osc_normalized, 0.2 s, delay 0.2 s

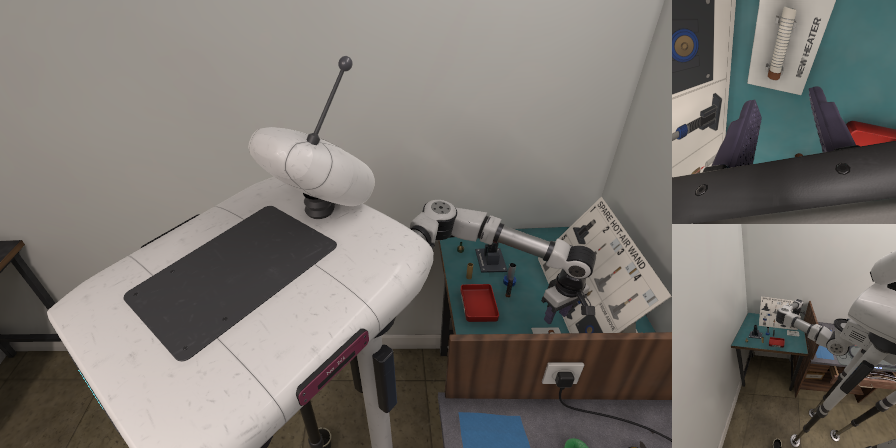R 724 -290 112, 3 7 -100, -93 37 0, 44. Base. Camera -225 -500 1154, 51 60 -62, 70 -71 -11

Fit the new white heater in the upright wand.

[-0.008, -0.012, -0.149, 0.013, -0.013, -0.221, 0.19, 0.000, 0.000, 0.000]
